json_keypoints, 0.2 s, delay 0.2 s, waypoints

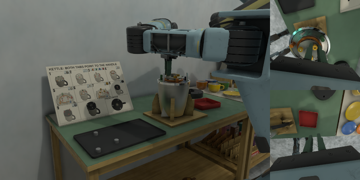R 393 -329 297, -1 0 -100, 1 -100 0, 16. L 480 11 228, -1 0 -100, 82 -58 -1, 17. Base. Camera -159 874 395, 69 -68 -23, -70 -71 0
{"right": {"points": [394.5, -328.9, 417.0, 392.9, -310.9, 297.0, 393.2, -346.8, 297.0]}, "left": {"points": [481.5, 11.6, 348.2, 494.9, 0.9, 228.0, 465.0, 22.0, 228.4]}, "base": [0.0, 0.0, 0.000]}

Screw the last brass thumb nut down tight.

{"right": {"points": [394.5, -328.9, 416.7, 393.0, -311.0, 296.7, 393.0, -346.9, 296.7]}, "left": {"points": [482.0, 11.5, 348.8, 481.5, -3.5, 228.7, 478.6, 26.6, 228.8]}, "base": [-0.8, 0.5, 0.000]}
